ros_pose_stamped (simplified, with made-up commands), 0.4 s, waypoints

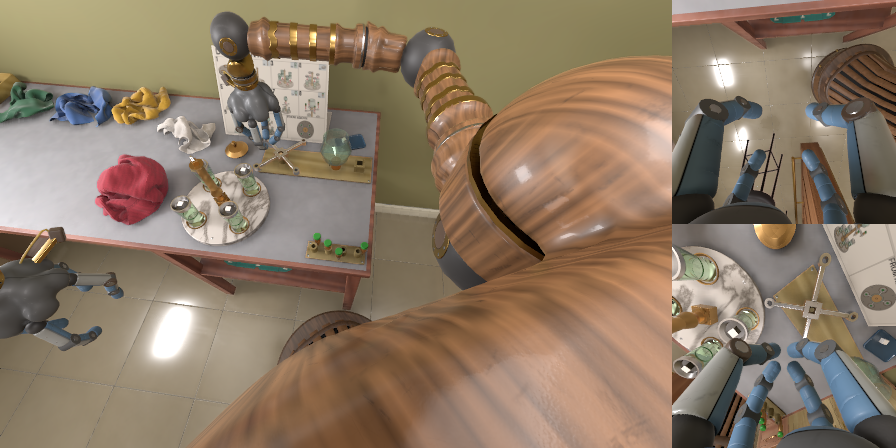R 705 -179 1046, 0 0 -100, -52 -85 0, 21, tips 0 -20 179, 20 0 179, 0 20 179, -20 0 179. L 459 360 1050, 0 0 -100, 0 -100 0, 90, tips 0 55 179, 55 0 179, 0 -55 179, -55 0 179. Base. Camera 90 -35 1610, 39 -26 -89, -55 -83 0
right_pose: {position: {x: 0.7051, y: -0.1793, z: 1.0459}, orientation: {x: -0.962, y: 0.273, z: -0.001, w: 0.001}}
right_gripper: {position: 0.0213}
right_thumb: {thumb_x: 0.0000, thumb_y: -0.0204, thumb_z: 0.1788}
right_index: {index_x: 0.0202, index_y: -0.0002, index_z: 0.1791}
right_middle: {middle_x: 0.0000, middle_y: 0.0205, middle_z: 0.1788}
right_ring: {ring_x: -0.0203, ring_y: -0.0002, ring_z: 0.1788}
left_pose: {position: {x: 0.4595, y: 0.3595, z: 1.0498}, orientation: {x: 1.000, y: 0.001, z: -0.001, w: 0.001}}
left_gripper: {position: 0.0898}
left_thumb: {thumb_x: 0.0000, thumb_y: 0.0547, thumb_z: 0.1792}
left_index: {index_x: 0.0547, index_y: 0.0000, index_z: 0.1787}
left_middle: {middle_x: 0.0000, middle_y: -0.0547, middle_z: 0.1787}
left_ring: {ring_x: -0.0547, ring_y: 0.0000, ring_z: 0.1787}
base: {forward: 0.0000, left: 0.0000, turn_left: 0.000}

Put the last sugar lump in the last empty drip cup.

right_pose: {position: {x: 0.7139, y: -0.3277, z: 1.0398}, orientation: {x: -0.988, y: 0.156, z: 0.002, w: 0.000}}
right_gripper: {position: 0.0214}
right_thumb: {thumb_x: 0.0000, thumb_y: -0.0205, thumb_z: 0.1788}
right_index: {index_x: 0.0195, index_y: -0.0002, index_z: 0.1791}
right_middle: {middle_x: 0.0000, middle_y: 0.0210, middle_z: 0.1788}
right_ring: {ring_x: -0.0205, ring_y: -0.0002, ring_z: 0.1788}
left_pose: {position: {x: 0.4595, y: 0.3599, z: 1.0497}, orientation: {x: 1.000, y: 0.001, z: -0.001, w: 0.000}}
left_gripper: {position: 0.0897}
left_thumb: {thumb_x: 0.0000, thumb_y: 0.0549, thumb_z: 0.1792}
left_index: {index_x: 0.0543, index_y: 0.0000, index_z: 0.1793}
left_middle: {middle_x: 0.0000, middle_y: -0.0543, middle_z: 0.1794}
left_ring: {ring_x: -0.0543, ring_y: 0.0000, ring_z: 0.1793}
base: {forward: 0.0001, left: -0.0001, turn_left: 0.000}
